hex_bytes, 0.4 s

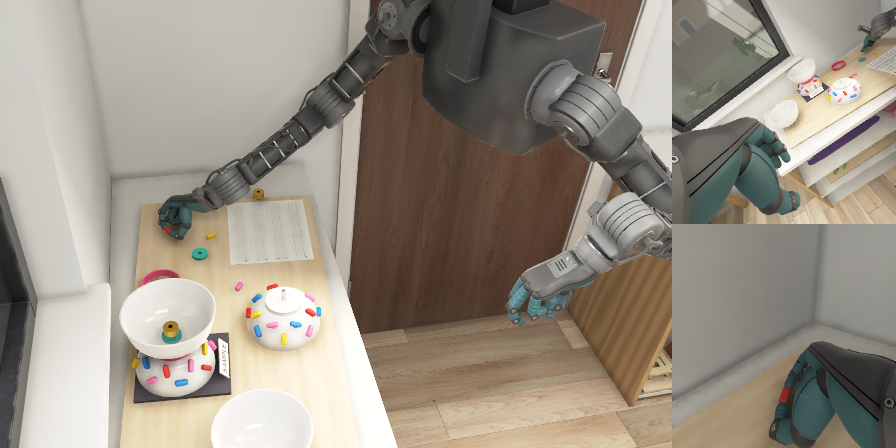R -365 1160 1368, -43 82 -39, -67 1 75, 11, tips 17 28 106, 17 65 108, 6 44 68, -10 41 60. L 373 871 853, 0 100 0, 98 0 21, 40, tips 15 -19 125, 23 -74 125, 6 -74 125, -10 -40 66. Base. Camera 1183, 3 63 78, 100 -4 0

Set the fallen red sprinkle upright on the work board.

7C980384C800800800E7480080080080080080080080080080080080080080080080080080095D800800800800800800800800800800800800800800800
